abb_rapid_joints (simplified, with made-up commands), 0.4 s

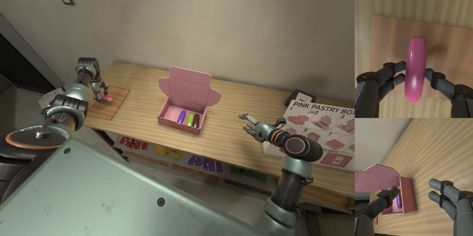R joints 4 2 119 35 -79 117, 545 -115 181, 59 54 -59, -7 -70 -71, 49, tips 0 -34 146, 12 32 146, -12 32 146. L joints 35 48 42 29 -88 162, 459 693 69, -7 13 -99, 96 26 -3, 29, tips 0 26 145, 12 -20 146, -12 -21 146. Torso joints 766. Base. Camera 119 31 696, 52 23 -83, 41 -91 0
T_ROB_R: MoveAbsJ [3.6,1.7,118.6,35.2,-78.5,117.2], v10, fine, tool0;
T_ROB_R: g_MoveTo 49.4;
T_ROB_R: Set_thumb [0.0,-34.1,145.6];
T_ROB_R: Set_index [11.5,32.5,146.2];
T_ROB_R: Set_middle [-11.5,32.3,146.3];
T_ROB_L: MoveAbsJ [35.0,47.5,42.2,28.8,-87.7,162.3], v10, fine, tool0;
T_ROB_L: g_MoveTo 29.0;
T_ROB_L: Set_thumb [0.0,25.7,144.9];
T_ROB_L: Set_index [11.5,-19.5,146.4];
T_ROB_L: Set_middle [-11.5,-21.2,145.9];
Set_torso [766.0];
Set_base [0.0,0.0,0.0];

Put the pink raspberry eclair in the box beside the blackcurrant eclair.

T_ROB_R: MoveAbsJ [3.6,1.7,118.5,35.1,-78.5,117.1], v10, fine, tool0;
T_ROB_R: g_MoveTo 49.9;
T_ROB_R: Set_thumb [0.0,-34.6,145.3];
T_ROB_R: Set_index [11.5,32.8,146.3];
T_ROB_R: Set_middle [-11.5,32.6,146.3];
T_ROB_L: MoveAbsJ [34.1,49.5,46.9,30.8,-91.9,163.6], v80, fine, tool0;
T_ROB_L: g_MoveTo 13.7;
T_ROB_L: Set_thumb [0.0,21.2,143.8];
T_ROB_L: Set_index [11.5,-14.5,144.4];
T_ROB_L: Set_middle [-11.5,-17.2,144.9];
